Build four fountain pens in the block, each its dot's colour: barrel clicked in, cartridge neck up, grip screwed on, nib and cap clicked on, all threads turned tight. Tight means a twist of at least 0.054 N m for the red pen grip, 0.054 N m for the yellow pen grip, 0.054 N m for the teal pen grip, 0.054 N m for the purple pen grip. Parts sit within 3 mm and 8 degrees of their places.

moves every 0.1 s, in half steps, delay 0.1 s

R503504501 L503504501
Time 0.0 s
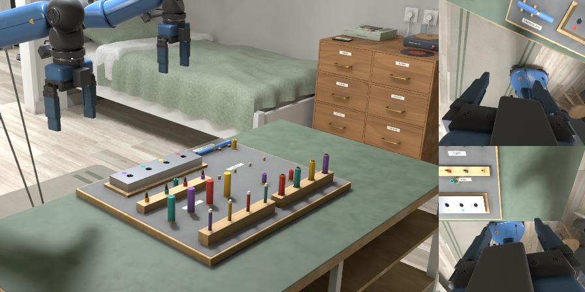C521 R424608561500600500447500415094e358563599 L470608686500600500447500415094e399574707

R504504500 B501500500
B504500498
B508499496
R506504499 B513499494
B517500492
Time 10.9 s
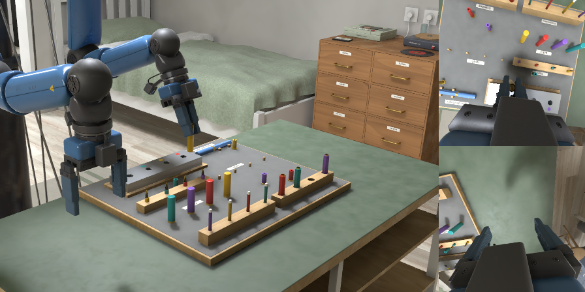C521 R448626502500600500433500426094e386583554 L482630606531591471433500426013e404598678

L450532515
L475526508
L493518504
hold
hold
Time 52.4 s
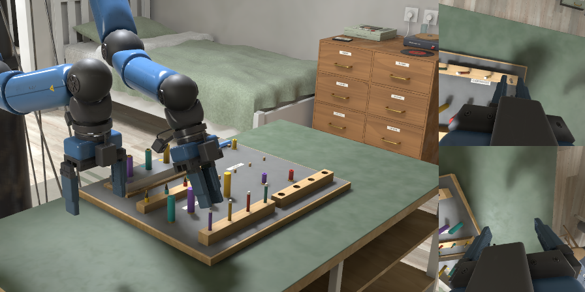C521 R448626502500600500433500426094e386583554 L501637525531591471433500426022e445579615

L497520503
L498522504
L499516506
L498508504
hold
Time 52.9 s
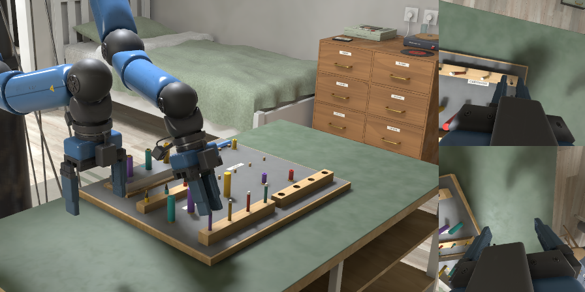C521 R448626502500600500433500426094e386583554 L500641524531591471433500426022e445578615

hold
L499500506500500500478
hold
hold
hold
hold
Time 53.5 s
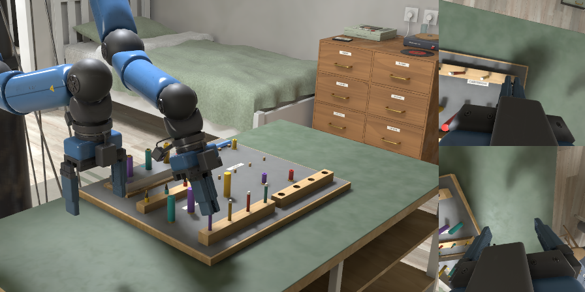C521 R448626502500600500433500426094e386583554 L500642524531591471433500426006e445578615

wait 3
L499502506
hold
hold
L501486504
L500466503
L500444503
L495436509
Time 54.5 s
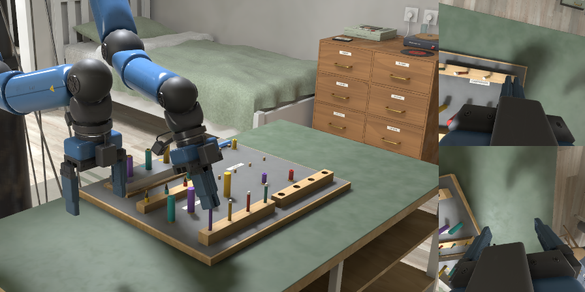C521 R448626502500600500433500426094e386583554 L500637524531591471433500426006e445579615

L479440531
L459450554
L446462573
L436468583
L433476589
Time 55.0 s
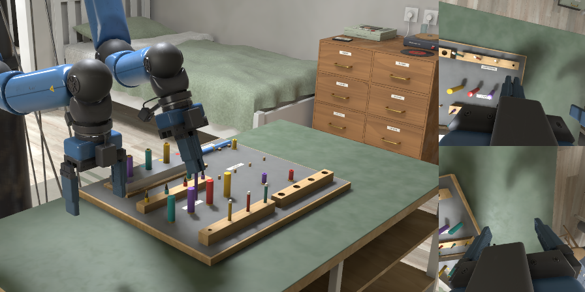C521 R448626502500600500433500426094e386583554 L491622536531590471432499426006e439586624

L433482589
L433486589
L433486589
L433490589
L432494590
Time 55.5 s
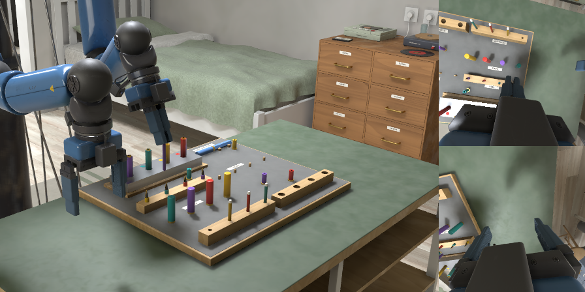C521 R448626502500600500433500426094e386583554 L472617559531590471432499426006e427597645

L432496590
L433500589
L438508582
L448514572
L465518549
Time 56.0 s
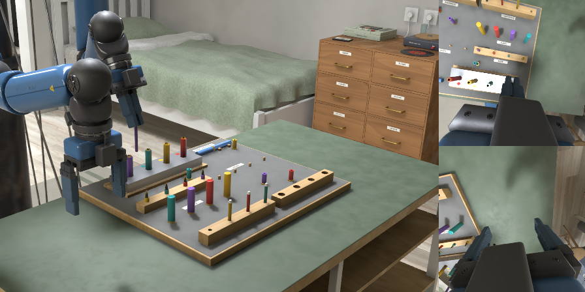C521 R448626502500600500433500426094e386583554 L453616584531591471433500426006e416599673

L482520528
L495516512
hold
hold
L500502503
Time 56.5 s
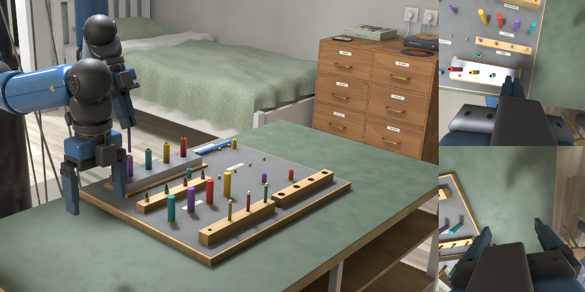C521 R448626502500600500433500426094e386583554 L451619587531591471433500426006e415599678

hold
hold
hold
L501506504
L499512506
L499514506
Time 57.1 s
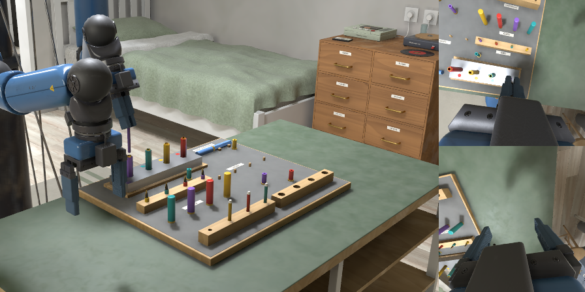C521 R448626502500600500433500426094e386583554 L451619587531591471433500426006e415599678

L500516503
L501522504
L501528504
L501538504
L501550504
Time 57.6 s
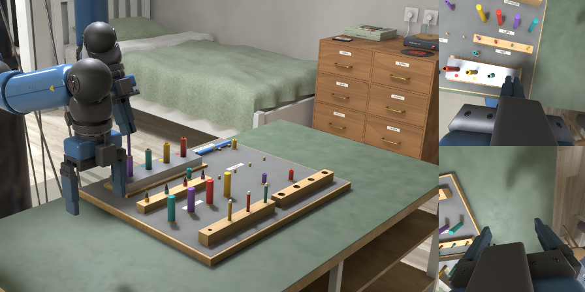C521 R448626502500600500433500426094e386583554 L451624587531590471433500426006e414598680

L502556506
L504554505
L503546503
L501536504
L501528504
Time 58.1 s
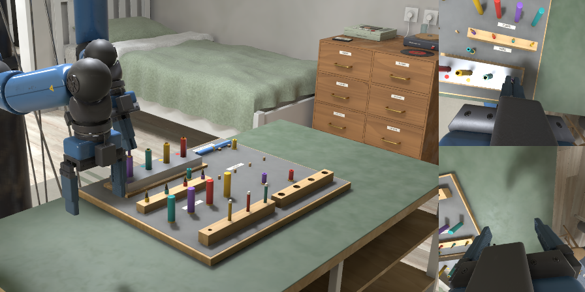C521 R447626503500600500433500426094e386583554 L451634587531590471433499426006e413598683

L501520504
L501510504
L501506504
L501504504
hold
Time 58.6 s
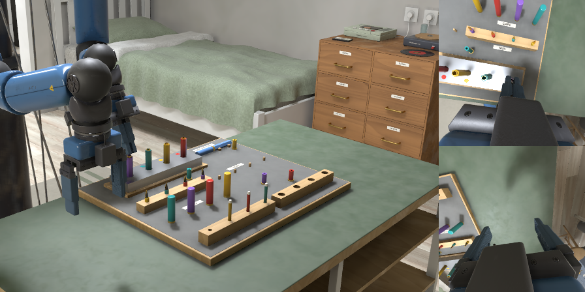C521 R448626502500600500433500426094e386583554 L451636587532590471433500426006e413598683

hold
L501504504500500500516
hold
hold
hold
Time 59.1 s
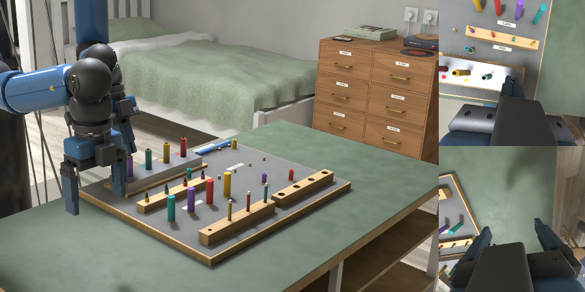C521 R448626502500600500433500426094e386583554 L451636587531590471433500426006e413598683

L503502503
hold
hold
hold
L512500493
L526500481
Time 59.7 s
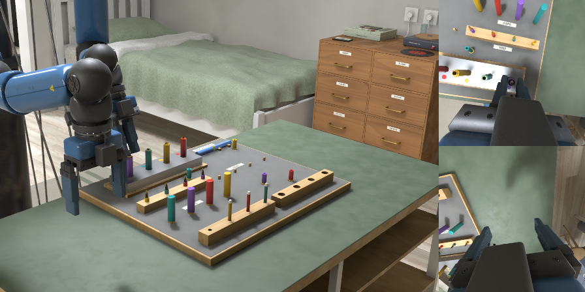C521 R448626502500600500433500426094e386583554 L451636587531591471433500426022e413598683

L545500463
L562498449
L573494440
L577492436
L577490436
